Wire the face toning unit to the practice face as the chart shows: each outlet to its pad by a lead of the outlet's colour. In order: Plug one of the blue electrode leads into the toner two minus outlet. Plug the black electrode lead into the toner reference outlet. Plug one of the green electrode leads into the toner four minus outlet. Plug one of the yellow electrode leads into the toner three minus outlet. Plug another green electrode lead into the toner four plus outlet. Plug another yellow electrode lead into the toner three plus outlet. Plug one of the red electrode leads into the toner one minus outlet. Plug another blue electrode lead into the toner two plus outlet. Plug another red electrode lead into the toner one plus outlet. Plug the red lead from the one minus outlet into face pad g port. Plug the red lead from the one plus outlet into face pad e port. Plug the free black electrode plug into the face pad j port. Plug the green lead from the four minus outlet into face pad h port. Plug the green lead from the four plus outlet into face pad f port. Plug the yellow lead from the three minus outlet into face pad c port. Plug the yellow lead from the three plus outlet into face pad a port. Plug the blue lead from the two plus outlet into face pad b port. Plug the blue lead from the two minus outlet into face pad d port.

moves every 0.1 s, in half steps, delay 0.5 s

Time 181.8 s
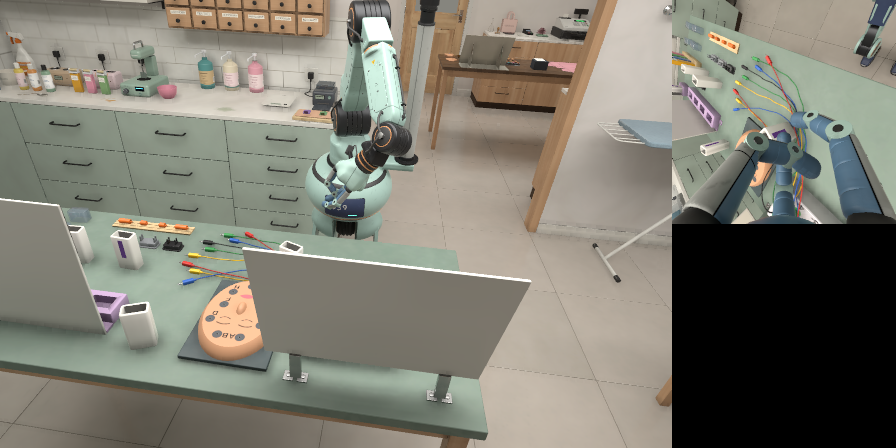C533 R501639495439577519573564478025t500528603i515509647m485509646e526535549

B502484500
B503481500
B503478500
B504474500
B504471500
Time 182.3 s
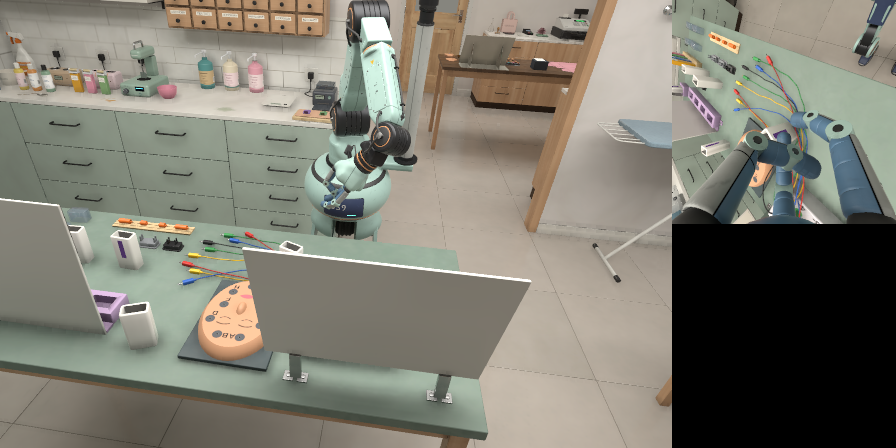C533 R500639495439576519573564477026t500528603i515509647m485509646e524535549

B504469500
B504467500
B505465500
B506464500
